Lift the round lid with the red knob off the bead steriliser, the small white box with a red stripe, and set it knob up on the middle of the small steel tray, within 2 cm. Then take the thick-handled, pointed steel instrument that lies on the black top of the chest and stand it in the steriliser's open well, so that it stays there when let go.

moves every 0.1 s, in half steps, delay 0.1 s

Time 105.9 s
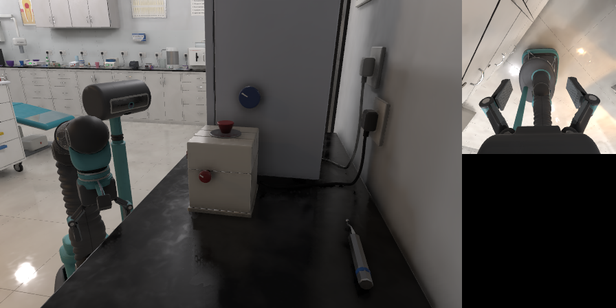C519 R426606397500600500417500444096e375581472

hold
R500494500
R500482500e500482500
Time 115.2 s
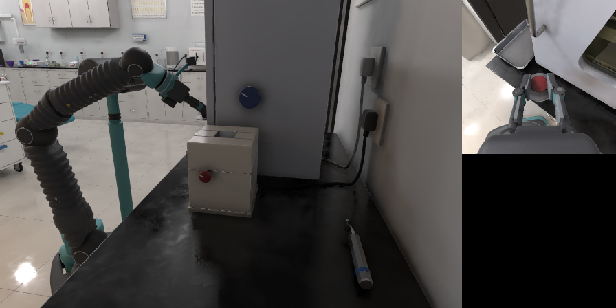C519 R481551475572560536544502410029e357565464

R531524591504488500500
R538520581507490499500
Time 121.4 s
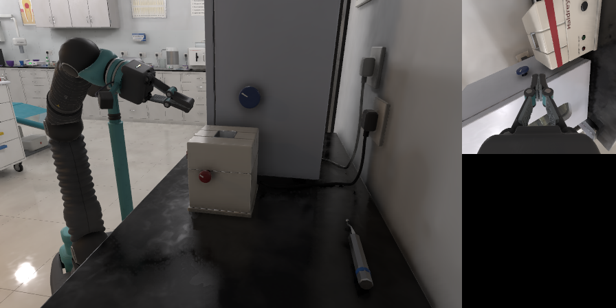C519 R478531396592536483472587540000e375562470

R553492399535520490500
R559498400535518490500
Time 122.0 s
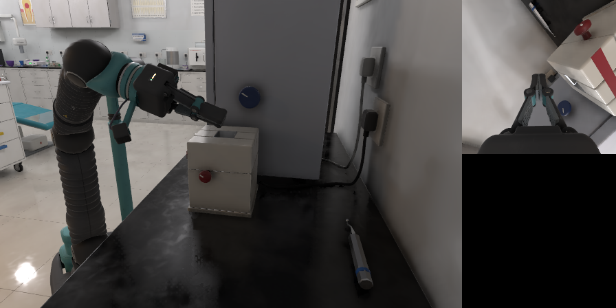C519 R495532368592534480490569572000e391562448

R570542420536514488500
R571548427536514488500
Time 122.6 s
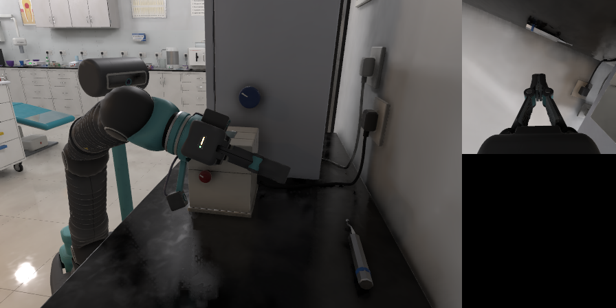C519 R519549344593531480510531595000e411572424

R567564449534512489500
R562558456529512489500
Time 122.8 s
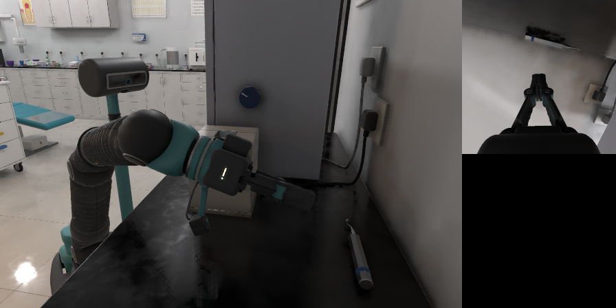C519 R525555339593531480514521597000e414574421

R553550461526512492500
R543542469521510492500
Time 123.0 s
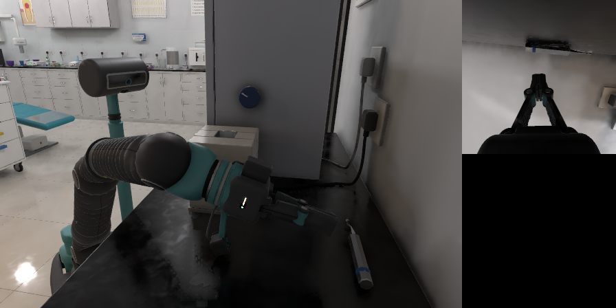C519 R531561335593530479519510598000e418578417

R527528479514506493500
R517516488508502497500
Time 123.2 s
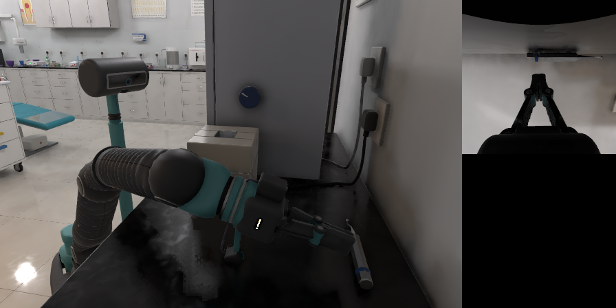C519 R536565332593529478522503597000e422581414

R506504496
hold
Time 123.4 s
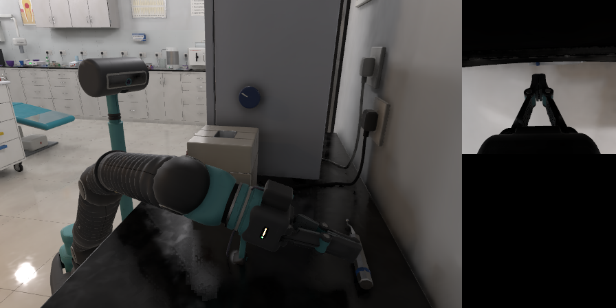C519 R537566331593529478522500597000e424583412

hold
R500500500
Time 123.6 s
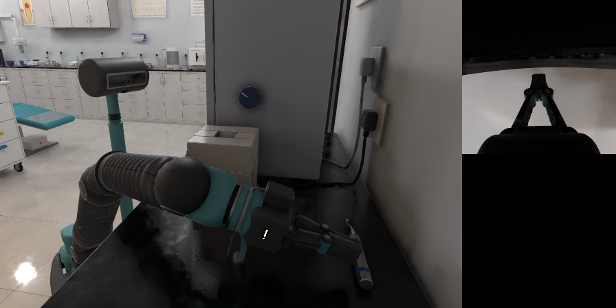C519 R537566331593528478523500597000e424583412

R503502499
R511504501501498498500
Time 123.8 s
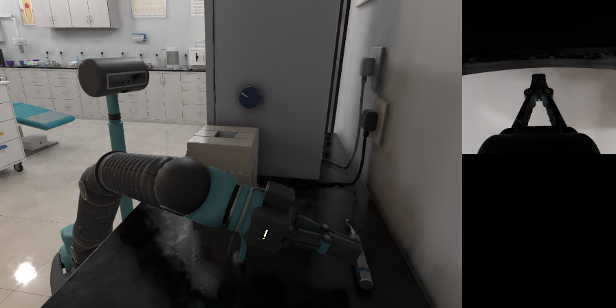C519 R537566331593528478523500597000e424583412

R520508500501496498500
R523510502499496497500
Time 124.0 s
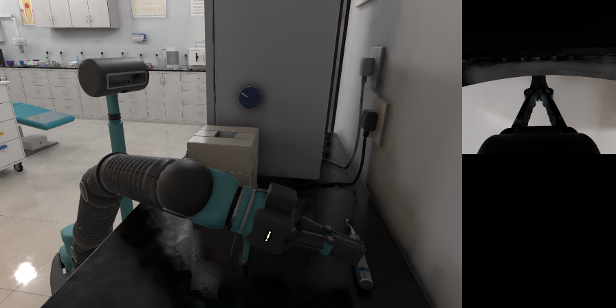C519 R538567331594528479522500598000e424583412

R521510503499496497500
R514508502499498497500
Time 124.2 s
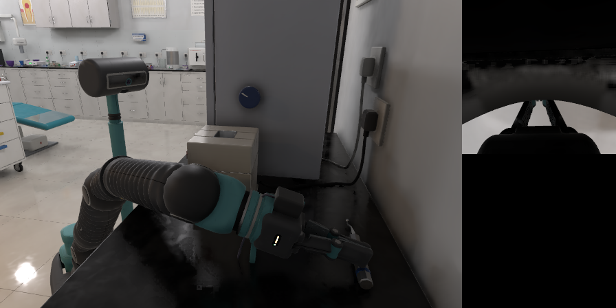C519 R541568331594527481520500598000e426585411

R506508501
R502506501
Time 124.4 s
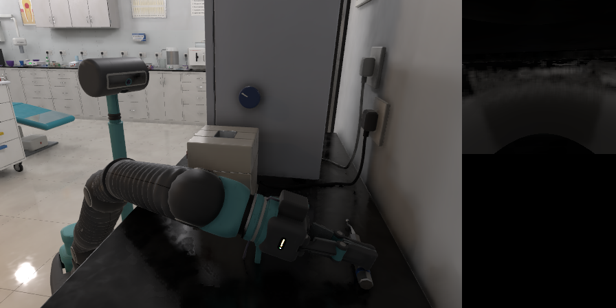C519 R542569331595526481520500598000e427586410

R497504501
R495504502
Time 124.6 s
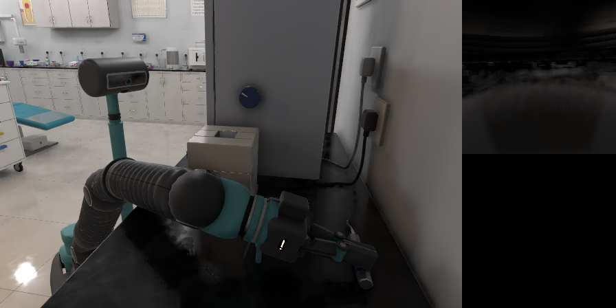C519 R542569331595526481520500598000e427585411

R488504501
R481504502501500503500
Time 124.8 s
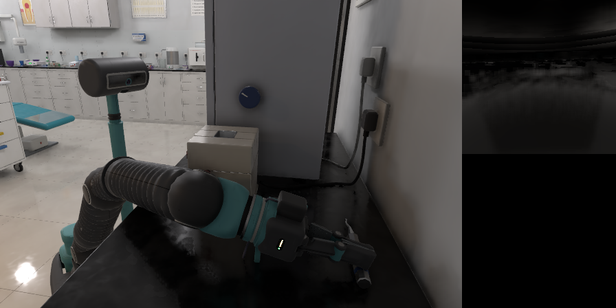C519 R541569332595526481520500598000e425584412

R475504502502500505500
R472504505501502507500
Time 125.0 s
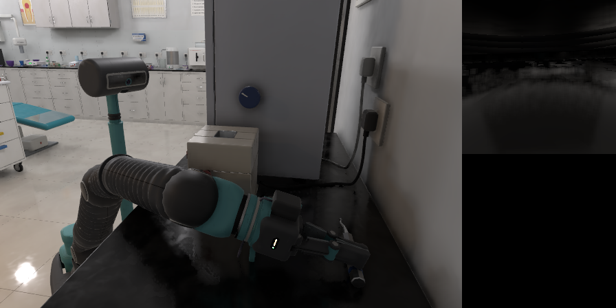C519 R540569332595527481520500598000e425583412

R469504506500502509500
R468502507502502510500
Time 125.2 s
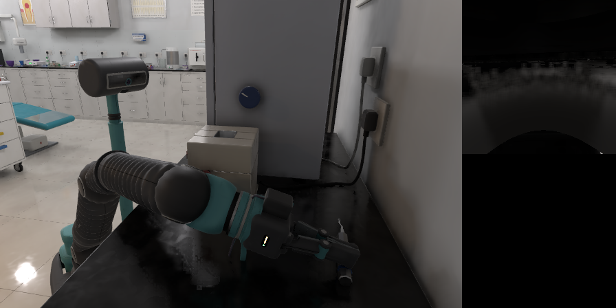C519 R536569333594529480521500598000e423581414

R470502504503502508500
R479502503
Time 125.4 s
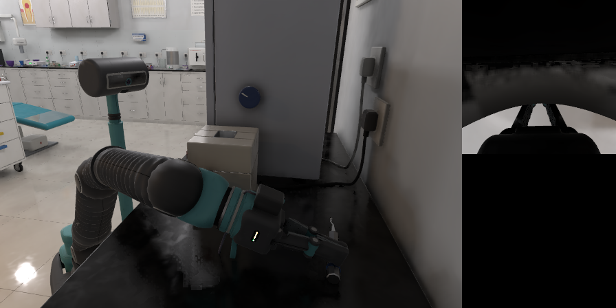C519 R532569333592532480521500598000e419579416

R486502502500500504500
R493502501
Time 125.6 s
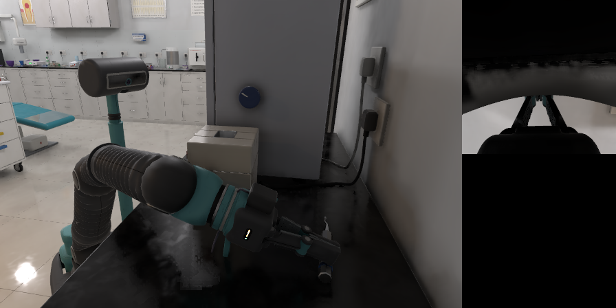C519 R531569334592533480522500598000e419578417

hold
hold
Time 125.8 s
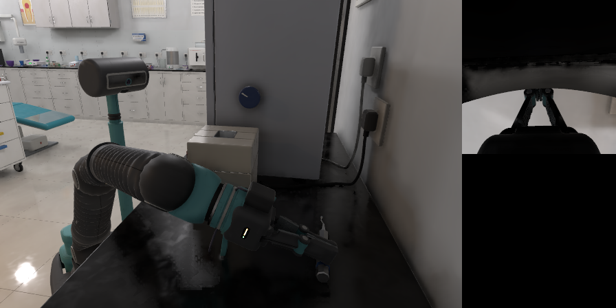C519 R530569334592534480521500598000e418578417

R501496498501500503500
R503490495500500504500
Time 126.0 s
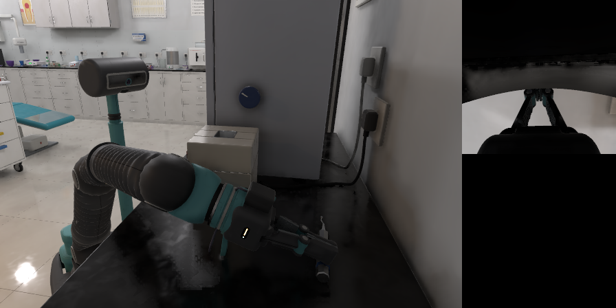C519 R531569334592535480521500598000e419578416

R510490487502504510500
R516496479503508512500
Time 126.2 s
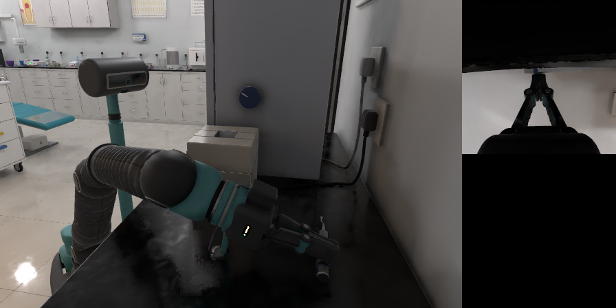C519 R531568333591536480522500598000e420579415

R519506478503510512500
R515510483502508510500
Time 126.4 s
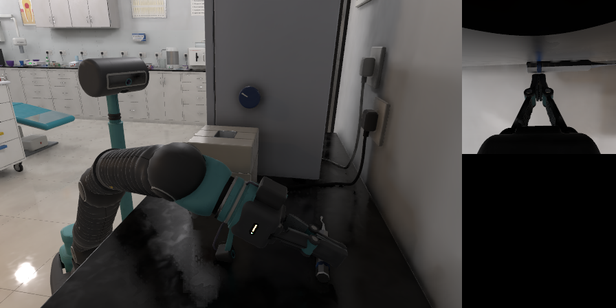C519 R533568330587542476526500597000e426585410

R509512491501506507500
R499510497502502505500
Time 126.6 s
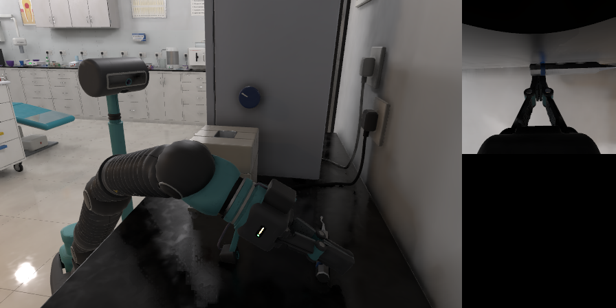C519 R534569329586545475528500596000e427587409

R489504504502500505500
R481502502501500507500
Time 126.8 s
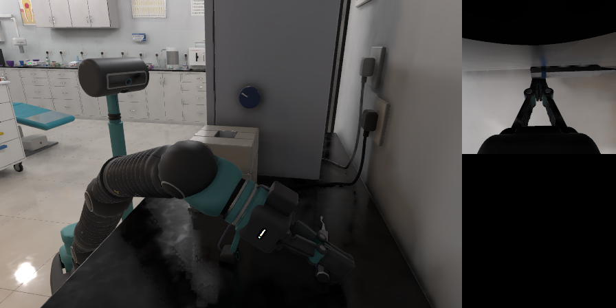C519 R534570329585546475528500596000e428588408

R471500506502500510500
R464502507503500512500
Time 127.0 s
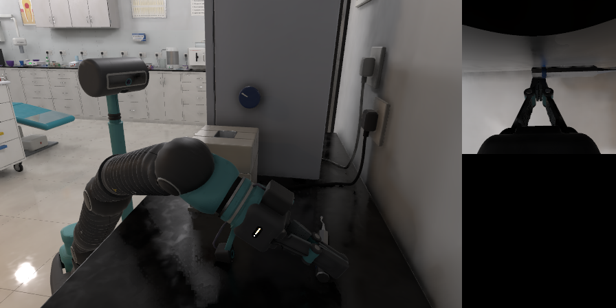C519 R532570329584549475528500596000e427587408

R459502508503500512500
R455502508504498511500
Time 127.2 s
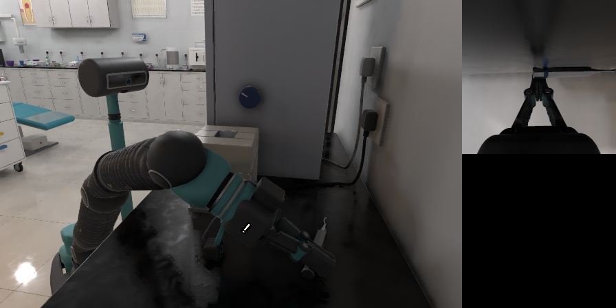C519 R527571330581553476528500596000e426586409

R452502509504496511500
R454502510503496508500
